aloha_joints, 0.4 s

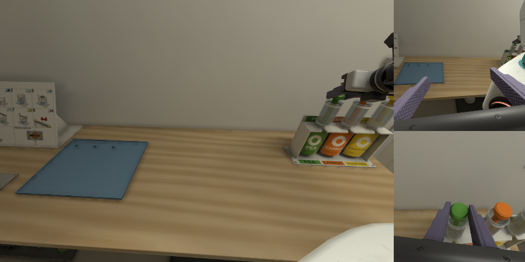R joints 126 116 -94 112 -125 76 32, 361 -711 1149, 60 -56 -57, -68 -74 0, 36. L joints 121 128 -36 130 -18 87 12, 149 273 1325, 68 -65 -34, -61 -76 25, 128. Torso joints 384. Base. Head -29 36. Camera 146 -42 1369, 71 -39 -59, -48 -87 0
[2.110, 2.226, -0.623, 2.264, -0.319, 1.515, 0.211, 1.00, 2.190, 2.029, -1.632, 1.960, -2.189, 1.326, 0.563, 0.28, 0.384, 0.000, 0.000, 0.000, -0.506, 0.627]

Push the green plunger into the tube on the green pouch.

[2.110, 2.226, -0.622, 2.263, -0.318, 1.515, 0.211, 1.00, 2.189, 2.020, -1.627, 1.953, -2.184, 1.337, 0.560, 0.39, 0.384, 0.000, 0.000, 0.000, -0.506, 0.627]
